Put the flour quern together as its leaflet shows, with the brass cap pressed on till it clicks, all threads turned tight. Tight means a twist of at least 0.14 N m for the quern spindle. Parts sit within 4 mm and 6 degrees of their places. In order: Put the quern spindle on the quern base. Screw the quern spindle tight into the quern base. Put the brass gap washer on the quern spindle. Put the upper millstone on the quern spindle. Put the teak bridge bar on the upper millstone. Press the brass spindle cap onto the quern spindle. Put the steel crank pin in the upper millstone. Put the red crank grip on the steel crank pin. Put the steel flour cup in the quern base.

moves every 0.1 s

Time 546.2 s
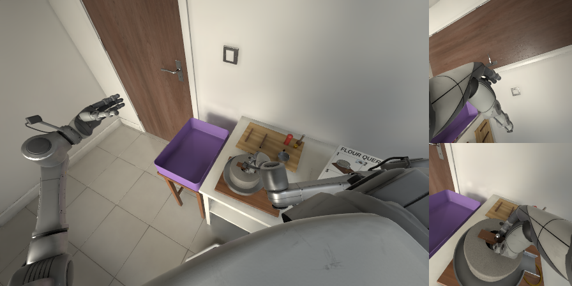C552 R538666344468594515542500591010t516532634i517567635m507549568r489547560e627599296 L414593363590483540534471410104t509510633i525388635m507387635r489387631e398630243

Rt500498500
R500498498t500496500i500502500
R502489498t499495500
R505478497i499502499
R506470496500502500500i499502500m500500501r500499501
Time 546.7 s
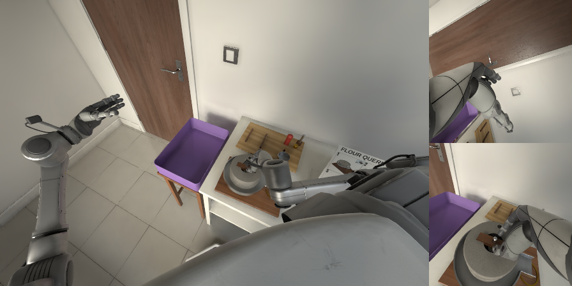C552 R539661343468594515542500591016t515528634i516570635m507549568r489547560e628596296 L414593363590483540534471410104t509510633i525388635m507387635r489387631e398630243

R508470497501505500500t500501500i500502500m500499505r500498505e506487504
R516476504502511500500m500499504r500497507e506488503
R527485512502516500500i500501500m500499507r500497507
R536498519502517501500r500499506
R542510523503517500500m500501504e509488493
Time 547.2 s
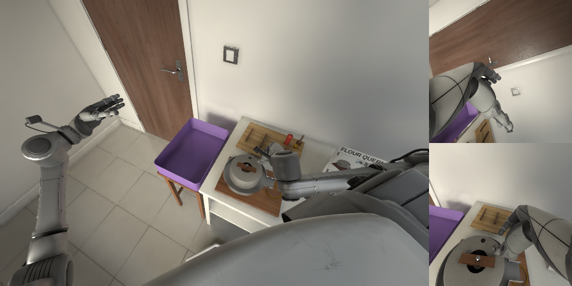C552 R552653349471593524562499579015t515529634i516572635m507547576r489543570e633589295 L414593363590483540534471410104t509510633i525388635m507387635r489387631e398630243

R545515525503517500500m500500502e507490494
R545515525503517500500m499500502r500500501e505493495
R544516525503517500500m499500502e503497496
R543515525503517500500m500500502e501506491
R543515525503517500500m500500502e498521481
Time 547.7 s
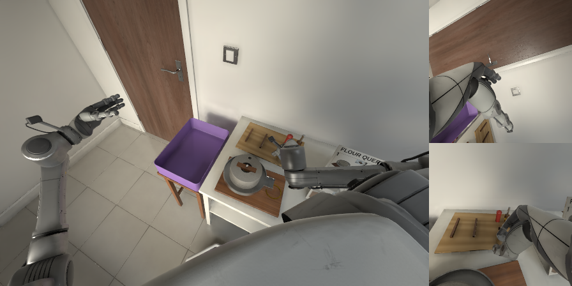C552 R576662364479591536582497557015t515529634i516572635m507547579r489543571e636586291 L414593363590483540534471410104t509510633i525388635m507387635r489387631e398630243

R544515525503517500500m500500502e496526480
R544516525503517500500e493528483
R544516525503517500500e490527489
R544516525503517500500e488525495
R543515526503517500500e484528496
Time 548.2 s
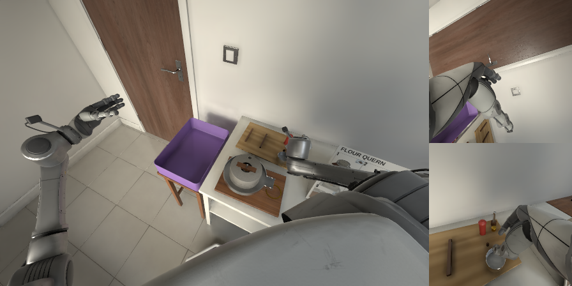C552 R599670378490589544596496529015t515529634i516572635m507547580r489543571e632597284 L414593363590483540534471410104t509510633i525388635m507387635r489387631e397630243

R543515526503517500500e482527501
R542517524503517500500e482522509
R536521523503517500500e479521516
R528525521503517500500e474523519
R516525514502514500500e474523517
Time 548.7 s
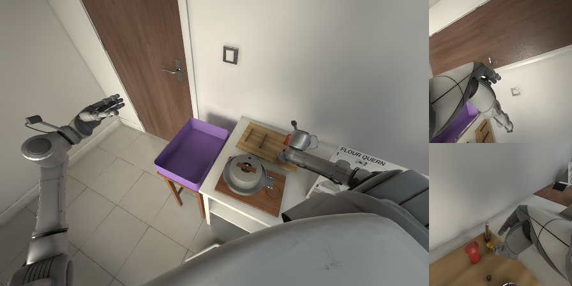C552 R619682391503587549600497500015t515529634i516572635m507547580r489543571e623609288 L414593363590483540534471410104t509510633i525388635m507387635r489387631e397630243

R506521508501509499500e476522511
R501512502501505499500e483516505
Re491508502
R499499498
hold
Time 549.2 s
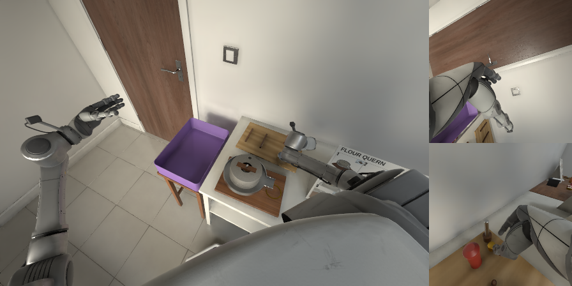C552 R620686392506587550600497493015t515529634i516572635m507547580r489543571e616615290 L414593363590483540534471410104t509510633i525388635m507387635r489387631e398630243

hold
hold
R500509503t499496500i500504500
R500519507
R500520507
R500515505
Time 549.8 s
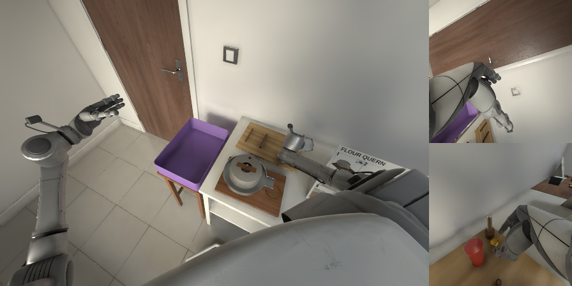C552 R620693395506587550600496494020t514525634i516576635m507547580r489543571e612618293 L414593363590483540534471410104t509510633i525388635m507387635r489387631e398630243

R500512504
R500511503
R500506501
R500501500
hold
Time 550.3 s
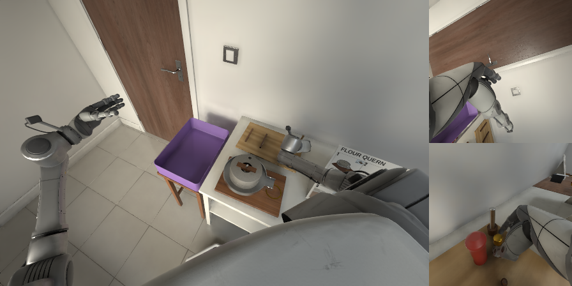C552 R620698397506587550600496494021t514525634i516576635m507547580r489543571e608620295 L414593363590483540534471410104t509510633i525388635m507387635r489387631e398630243

hold
Ri500499500
Rt501504500i500496500
hold
Ri500496500
Rt500502501i499496500
Rt500502501i499496500
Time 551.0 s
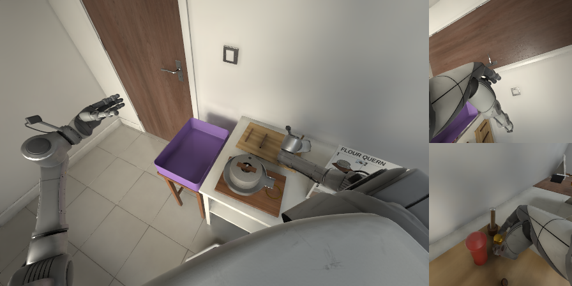C552 R620698397506587550600496494014t515529634i516572635m507547580r489543571e608620295 L414593363590483540534471410104t509510633i525388635m507387635r489387631e398630243

Rt500503500i500496500
Rt501505500i500499500
Rt501505500i500501500
Rt500506498i501493498
Rt502518494i504478493m500500497r500500498
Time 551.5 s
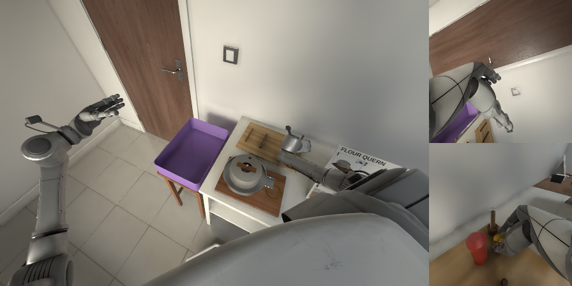C552 R620698397506587550600496494009t516533634i516570635m507547580r489543571e608620295 L414593363590483540534471410104t509510633i525388635m507387635r489387631e398630243

Rt503530488i506466486r500500497
R499497499t503534485i506466483m500500496r500500497
R499491498500499500500t504535485i506466484m500500497r500500497
R499483498500497500500t504535485m500500497r500500497e512491498
R494473494500494500500t504535485m500500497r500500497e521485493
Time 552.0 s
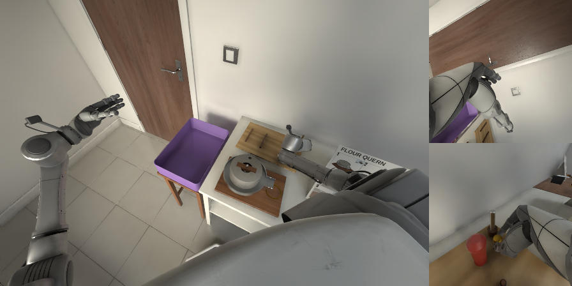C552 R620695396506587550600496495007t516534634i517567635m507547575r489544566e611618294 L414593363590483540534471410104t509510633i525388635m507387635r489387631e398630243

R486466490500490500500t504534485m500500497r500501497
R475468482500488500500t504534485m500500497r500501497
R465473476500486501500t504534485m500500497r500501497
R459477472500486501500t504534485m500500497r500501497e517489481
R457478472500486500500t504534485m500500497e514490485
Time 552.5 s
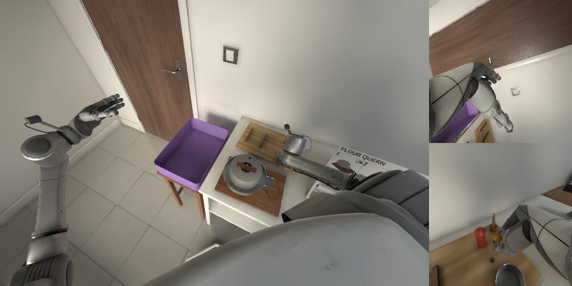C552 R606680387495587550599497516007t516534634i517567635m507547570r489545562e623611284 L414593363590483540534471410104t509510633i525388635m507387635r489387631e397630243

R457479472500486500500t504534485i507466483m500501498r500501499e511491487
R457480472500486501500t504534485m500501498r500501499e509493488
R457479471500487501500t504534485e508494490
R457479471500487500500t504534485e506495493
R457479472500486500500t504534485e505496495
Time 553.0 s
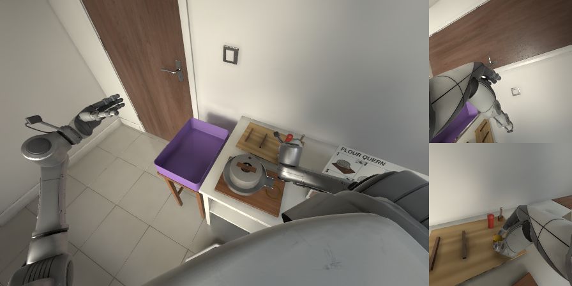C552 R583669373484587547592496539007t516534634i517567635m507548567r489546560e628607278 L414593363590483540534471410104t509510633i525388635m507387635r489387631e398630243

R457479472500486501500t504534485e503497496
R457479472500486501500t504534485e502499497
R457479472500486500500t504534485
R457479472500486500500t504534485e498502502
R456479472500486501500t504534485e496503505
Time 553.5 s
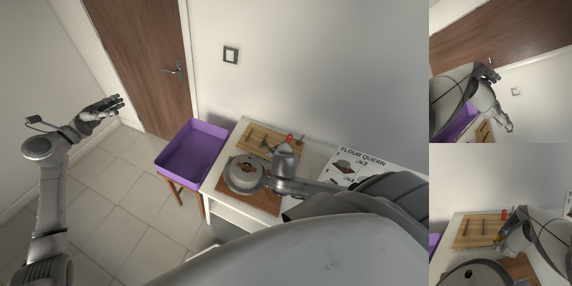C552 R561659358473587542580496560007t516534634i517567635m507548567r489546560e628607276 L414593363590483540534471410104t509510633i525388635m507387635r489387631e398630243

R456479472500486501500t504534485e494505506
R457481472500486501500t504534485e492508506
R460488474500485501500t504534485e491508505
R464497477500485501500t504534485e493508504
R477508485500487500500t504534485
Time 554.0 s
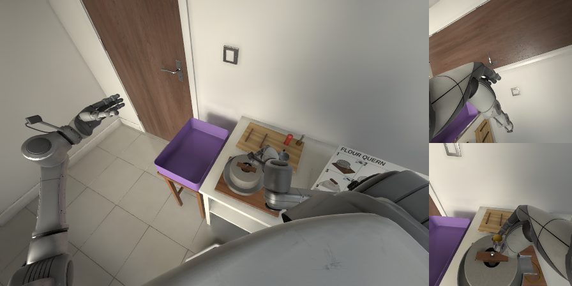C552 R540652345463587534562496578007t516534634i517567635m507548567r489546560e625611279 L414593363590483540534471410104t509510633i525388635m507387635r489387631e398630243

R489515493500491500500t504534485
R497512497499495501500t504534485
Rt504534485
Rt504534485
Rt503534485
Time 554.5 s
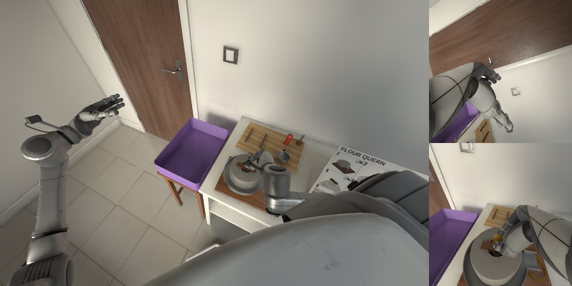C552 R537656343460587530555497583007t516534634i517567635m507548567r489546560e625610278 L414593363590483540534471410104t509510633i525388635m507387635r489387631e398630243

Rt503534485
R500501500500500498500t503534485
R500502500500500496500t503534485
R499503500t503534485
R499504499t503534485
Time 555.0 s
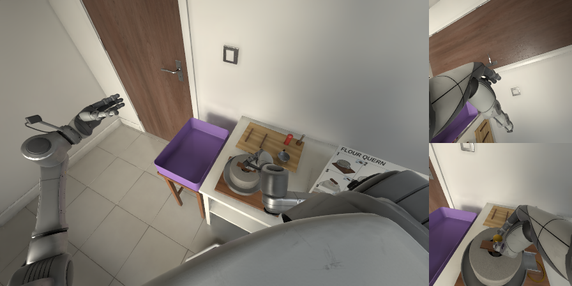C552 R537658343463588530555495583007t516534634i517567635m507548567r489546560e624611279 L414593363590483540534471410104t509510633i525388635m507387635r489387631e398630243

R500505499t503534485
R501505498t503534485
R500505498t503533485
R499505499t503533485
R499504499t503533486
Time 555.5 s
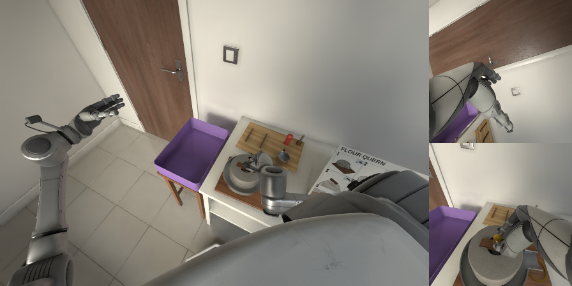C552 R537660344463588530555495583007t516535634i517567635m507548567r489546560e624612278 L414593363590483540534471410104t509510633i525388635m507387635r489387631e397630243

R499504498t503533486e499500502
R500505498t503533486
R499505499t503533485
R499505499t503533485
Rt503533485
Rt503533485
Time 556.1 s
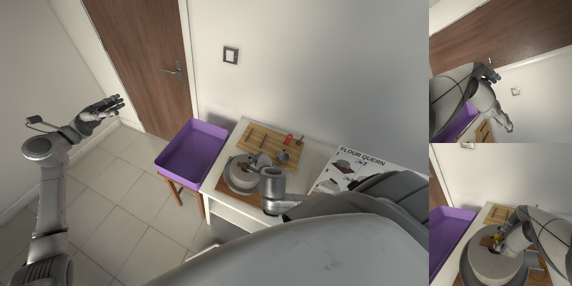C552 R537662344463588530555495583007t516535633i517567635m507548567r489546560e624612278 L414593363590483540534471410104t509510633i525388635m507387635r489387631e398630244

Rt503533486
Rt503533486
R500505498t503533486
R500507498t503533486
R499509499t503533486
R499510499t503532486
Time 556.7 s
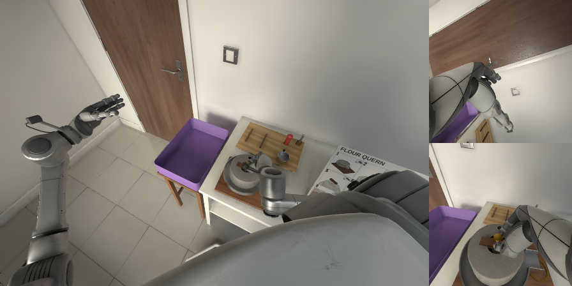C552 R537662344463588530555495583007t516535633i517567635m507548567r489546560e624612278 L414593363590483540534472410104t509510633i525388635m507387635r489387631e398630244

Rt504533485
Rt504533486
Rt504533486
Rt504533486
R500499500500500500500t504533486
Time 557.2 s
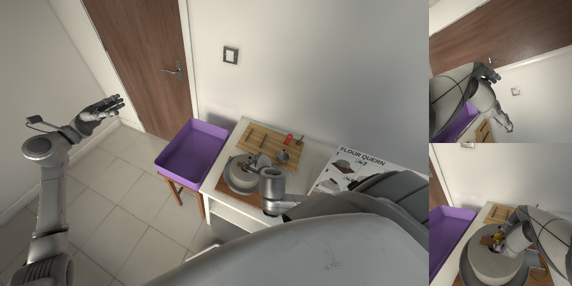C552 R537663344462588530555495583007t516535633i517567635m507548567r489546560e624613278 L414593363590483540534471410104t509510633i525388635m507387635r489387631e398630244

Rt504533486
Rt504533485
R500500499t504534485i507467484
R500499499t504534485
Rt504534485
R500499499t504534485
Rt504534485
Rt503532487i506468485
R500502499t502516495i503484495
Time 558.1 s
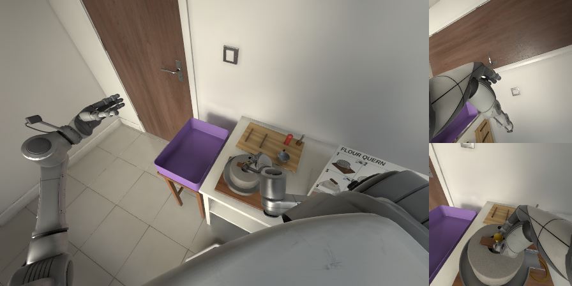C552 R537662343462588530555495583007t516535634i517567635m507548567r489546560e624612277 L414593363590483540534471410104t509510633i525388635m507387635r489387631e398630243

R500507499500501500500t500500499i500499500
R500508499t500499500i499500500
Ri499500500
Rt500499500i500500499
Ri500501500
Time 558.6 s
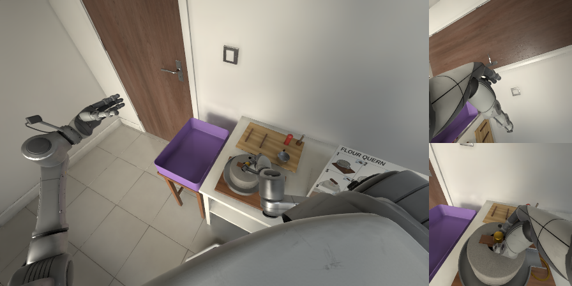C552 R537665344463588530556495583011t516532634i516569635m507548567r489546560e623613276 L414593363590483540534471410104t509510633i525388635m507387635r489387631e398630243

R502493497t499495500i500505500m500500501r500499501
R505482494t499493500i500508500m500499505r500498505
R507473493500501500500i500505500r500499507e509489503
R508469494501503500500t500498500m500498508r500500507e507491503
R516473501502508500500m500499508r500499506e506493500
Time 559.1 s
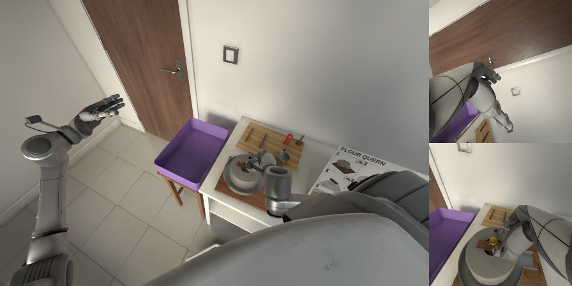C552 R540655342463588531557495582020t514525634i516576635m507547573r489545567e626610276 L414593363590483540534471410104t509510633i525388635m507387635r489387631e398630243

R530482511502513501500m500500503e508490496
R540494520503515501500t500500501m500500502e511487494
R545504524503515501500m500501502r500500501e511486494
R547510527503515501500r500500501e509488495
R547511527503515501500e506492496
